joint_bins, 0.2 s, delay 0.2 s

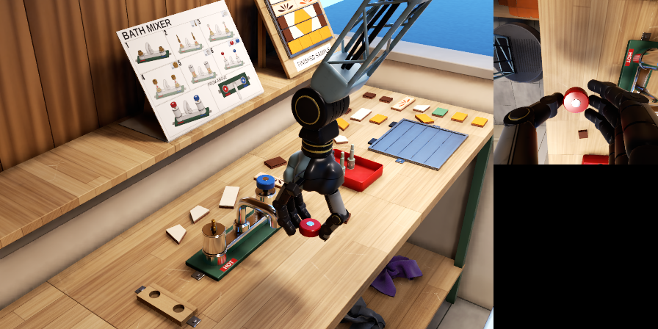R joints 2 20 -3 128 2 31 -5, 557 -37 147, 3 0 -100, 100 -1 3, 42, tips 0 -33 176, 30 29 178, 0 32 178, -30 29 178. Torso joints 573. Camera 111 793 820, 52 -70 -49, -81 -59 -2

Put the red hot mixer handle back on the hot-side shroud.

123 139 129 103 127 143 135 45 128 129 128 128 128 128 128 128 128 128 127 128 128
